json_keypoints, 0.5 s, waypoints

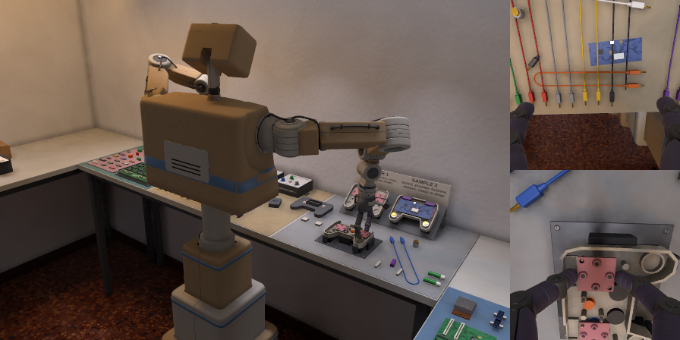R 341 -391 45, 0 0 -100, -100 2 0, 38, tips 0 -26 146, 0 28 147. L 316 315 201, 0 0 -100, 0 -100 0, 126, tips 0 75 146, 0 -74 147. Base. Camera -980 -937 793, 74 58 -35, 61 -79 0
{"right": {"points": [340.5, -391.5, 164.7, 369.9, -392.2, 44.8, 312.1, -390.8, 44.6], "thumb": [0.0, -26.1, 146.0], "index": [0.0, 28.2, 146.6]}, "left": {"points": [316.1, 314.6, 321.4, 315.9, 241.7, 201.3, 315.9, 387.8, 201.4], "thumb": [0.0, 74.6, 146.0], "index": [0.0, -74.1, 146.5]}, "base": [0.0, 0.0, 0.000]}

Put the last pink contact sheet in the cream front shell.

{"right": {"points": [340.5, -391.4, 164.8, 371.8, -392.2, 44.9, 310.2, -390.7, 44.6], "thumb": [0.0, -29.4, 146.0], "index": [0.0, 28.6, 146.7]}, "left": {"points": [316.2, 314.7, 321.4, 315.9, 241.6, 201.4, 315.9, 387.7, 201.4]}}
